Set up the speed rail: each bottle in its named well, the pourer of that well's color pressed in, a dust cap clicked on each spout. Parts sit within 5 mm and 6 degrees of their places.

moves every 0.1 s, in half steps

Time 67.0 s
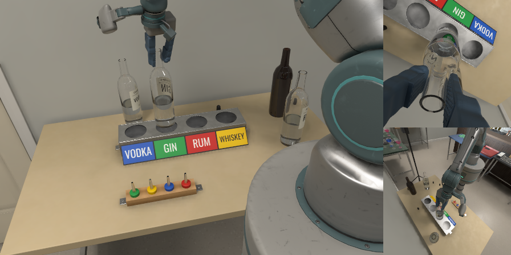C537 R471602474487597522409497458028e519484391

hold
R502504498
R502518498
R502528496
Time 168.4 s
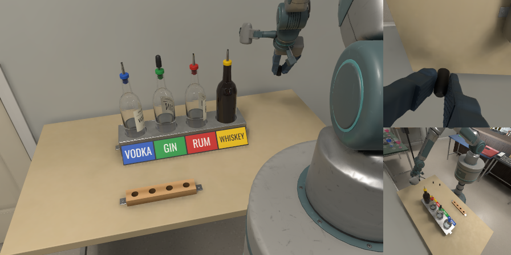C537 R576627501504590544401498514016e568498412

R442412456500492500500
R440414458500492500500
R438414460498490500500
R432418461498488500500
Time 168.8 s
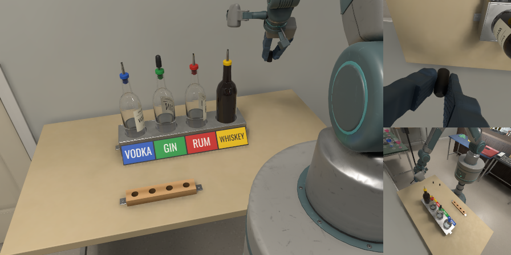C537 R563609492502590544400498507016e561482401

R425422464500488500500
R417430468500486502500
R410438471498484502500
R404448478498482500500
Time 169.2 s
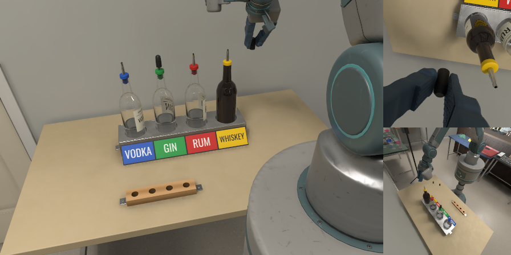C537 R548596486497590544400498498016e554471390

R399460486500482500500
R410476493500484502500
R430486497500488502500
R460494498
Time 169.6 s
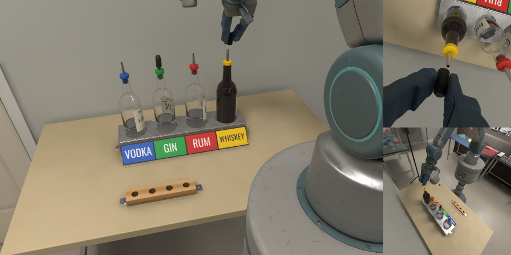C537 R528591485492590543401498486016e547469387

hold
R500496498500498500500
hold
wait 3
R502498498
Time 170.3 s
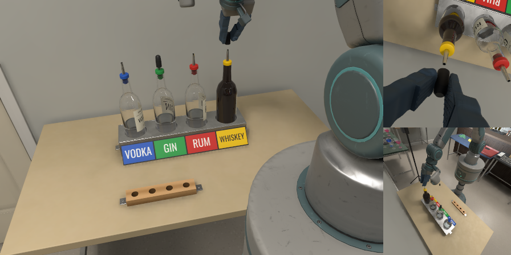C537 R527591485492590543401498485016e546469387

hold
R502498498
hold
hold
R502512498
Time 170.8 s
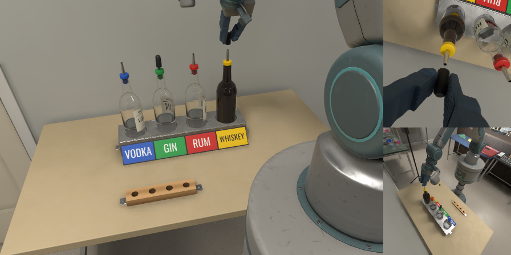C537 R528591485492590543401498485016e547470387

R502524498502502500500
R500528498
R500524498
R500524496
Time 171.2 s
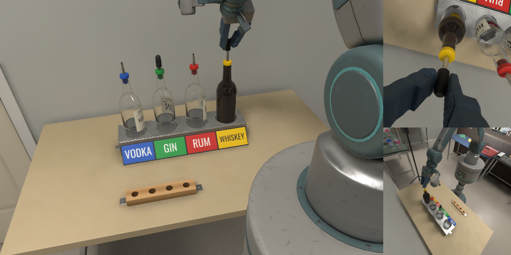C537 R528597485492590543401498486016e546472390

R500526496
R500526496
R500526496
R500522496
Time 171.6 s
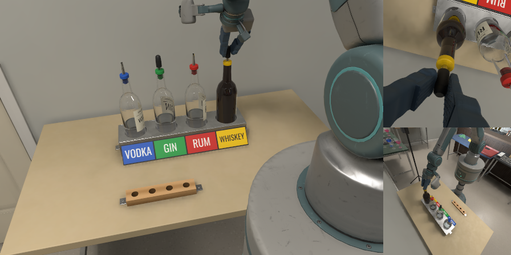C537 R528602485492590544401498486016e545475392

R503522494
R503522494
R503520494
R500508496
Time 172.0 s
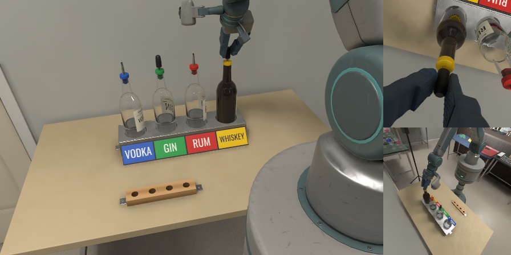C537 R528603485492589545401498486016e545475393

R500496496
R500492496
hold
hold
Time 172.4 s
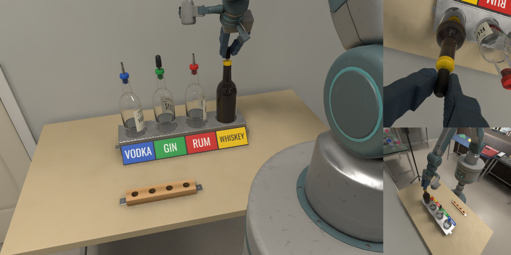C537 R528603485492590543401498486016e545475392

R500496496
hold
hold
hold
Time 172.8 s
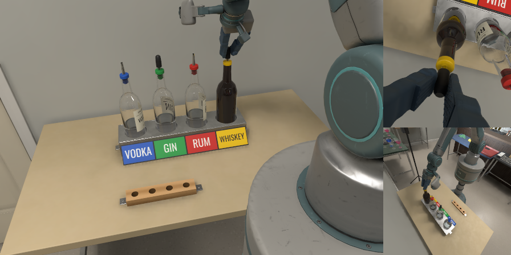C537 R528603485492590544401498486016e545475392

R500498498
hold
hold
hold
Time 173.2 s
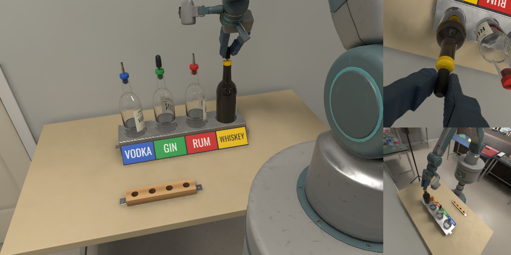C537 R528603485492590544401498486016e545475393

R500498496500500500510
R500498496500500500509
hold
hold
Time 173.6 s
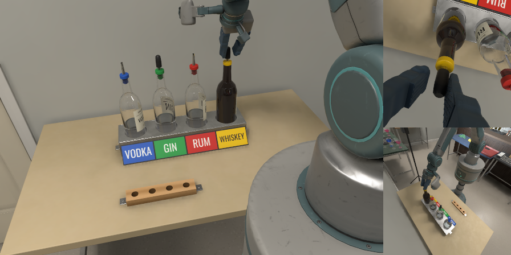C537 R528603485492590543401498486026e545475393

R500496498500500500508
R498490498
R497484492500500502500
R501478468
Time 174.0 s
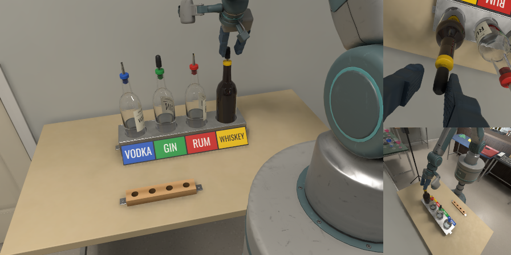C537 R527602485492590543401498486034e545474392

R512478441
R532496425500502500500
R552522425498506500500
R566550438496510500500
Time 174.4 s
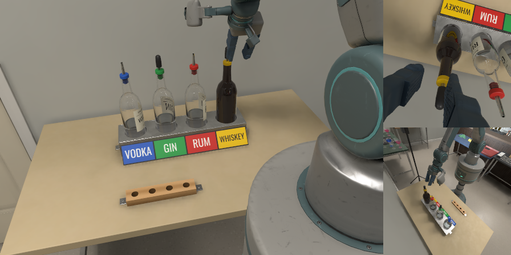C537 R532600472492590543401497487034e548468385

R571566453494514499500
R573574457494514499500
R575574455494514499500
R579572454494516499500
